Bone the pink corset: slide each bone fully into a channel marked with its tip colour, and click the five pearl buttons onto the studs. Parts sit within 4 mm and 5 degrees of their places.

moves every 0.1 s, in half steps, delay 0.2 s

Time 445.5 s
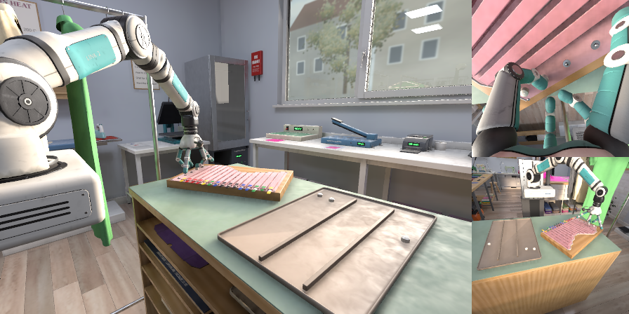C512 R448564501501600500408501538027t500479631i612464629m513517633r488517632l389464631e427455413

Rt500499503i500500501
hold
Rt500499503l499500499
Rt500498504
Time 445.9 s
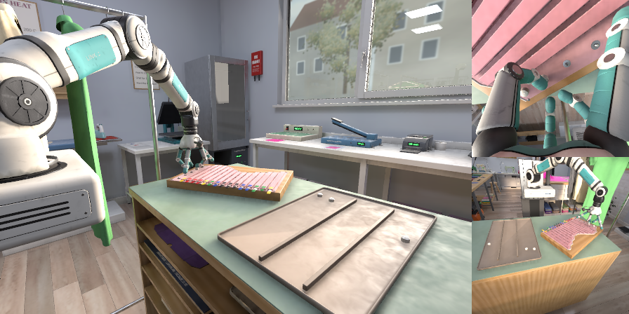C512 R448564501501600500408501538027t500479631i612464630m513517633r488517632l388463630e427455413

Ri501499499
hold
R497508497501500502500t500498504
Rt500498504i501500499
Rt500498505
R499498498
R499478498
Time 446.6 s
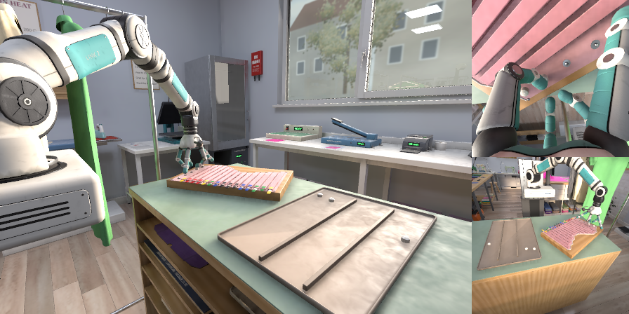C512 R448564501501600500408501538027t500479632i612463630m513517633r488517632l389464631e427454413

R511462488499500502500
R536454474498500501500t500500499i502499498
R562462458495502503500t500501497
R578480448493502504500
